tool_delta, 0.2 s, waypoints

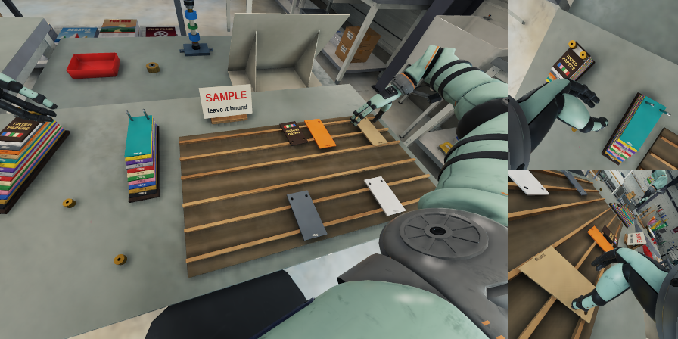R 410 388 468, 0 100 0, -97 0 -26, 69, tips 13 -1 104, 18 80 105, 4 80 105. L -393 280 300, 72 69 9, 70 -72 -7, 30, tips 13 -18 104, 20 -60 106, 5 -61 105. Base. Head -26 46. Camera 428, 8 84 54, 100 -9 0

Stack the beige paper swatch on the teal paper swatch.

R503486500500499499499t500500500i500500500m500500500 L500500500500500500501t500501500i500500500m500500500 B500500500
